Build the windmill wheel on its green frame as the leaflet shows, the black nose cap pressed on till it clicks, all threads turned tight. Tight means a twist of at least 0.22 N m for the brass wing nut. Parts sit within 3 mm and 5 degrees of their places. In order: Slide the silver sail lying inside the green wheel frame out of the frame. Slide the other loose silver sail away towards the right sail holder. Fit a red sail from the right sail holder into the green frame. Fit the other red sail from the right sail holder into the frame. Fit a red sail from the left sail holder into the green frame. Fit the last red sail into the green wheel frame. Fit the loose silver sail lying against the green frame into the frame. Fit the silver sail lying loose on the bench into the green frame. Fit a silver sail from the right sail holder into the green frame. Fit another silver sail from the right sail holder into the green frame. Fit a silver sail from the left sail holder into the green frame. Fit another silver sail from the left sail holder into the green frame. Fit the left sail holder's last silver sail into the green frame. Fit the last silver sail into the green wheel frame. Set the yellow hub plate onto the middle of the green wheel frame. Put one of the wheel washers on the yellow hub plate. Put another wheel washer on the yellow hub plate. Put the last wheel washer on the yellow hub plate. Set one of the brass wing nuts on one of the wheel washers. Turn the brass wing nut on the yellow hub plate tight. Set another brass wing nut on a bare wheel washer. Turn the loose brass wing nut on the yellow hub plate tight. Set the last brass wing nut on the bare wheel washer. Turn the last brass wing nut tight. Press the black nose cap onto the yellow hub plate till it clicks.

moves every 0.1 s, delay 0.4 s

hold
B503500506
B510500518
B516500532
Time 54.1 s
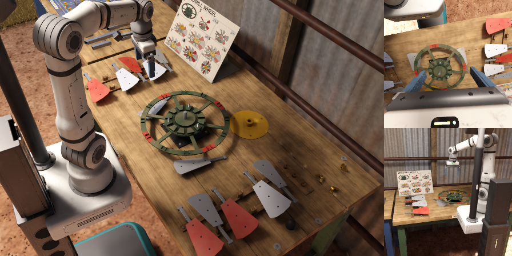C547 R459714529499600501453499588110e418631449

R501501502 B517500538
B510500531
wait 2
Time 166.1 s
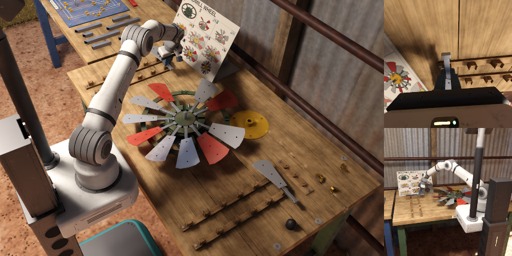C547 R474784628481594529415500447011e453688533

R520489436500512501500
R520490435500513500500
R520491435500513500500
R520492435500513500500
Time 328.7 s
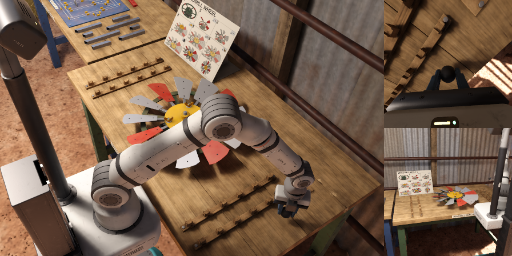C547 R585787422501600501598499478035e517664417

R454484554501486501500
R454485554501485501500
R454486555500485501500
R454486555500485500500
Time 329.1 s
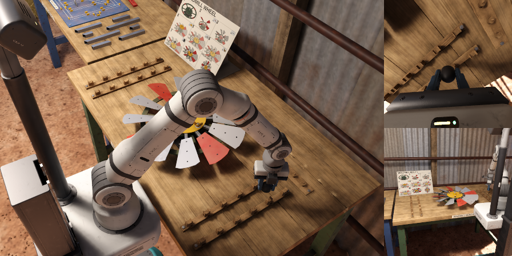C547 R568778443501600500600499497035e504653427

R453487555500486501500
R454488555501486501500
R453490555501486501500
R454490556501485500500
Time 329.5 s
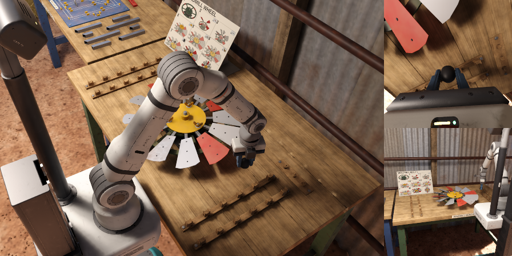C547 R550772465501600500599499517035e492647436

R453491556500485500500
R453493556500485501500
R454495556500486501500
R455499555501486501500
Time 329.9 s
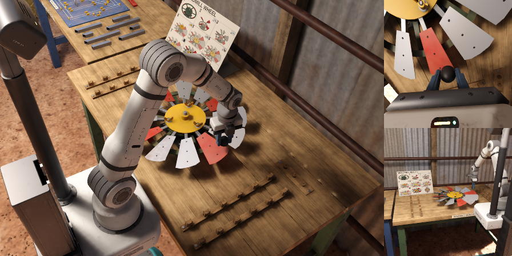C547 R532768487500600500593500536035e481644444

R457503553501486500500
R464508544501488500500
R473512534501492500500
R484513520501495501500
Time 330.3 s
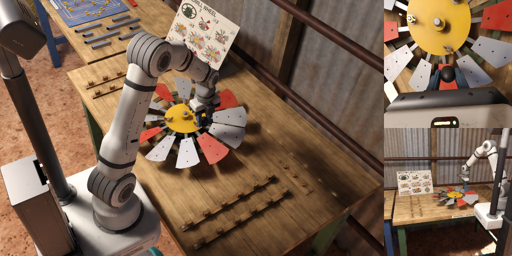C547 R514764509500600500584500554035e472644453

R492510510
R498506503
R500502500500500500500
hold
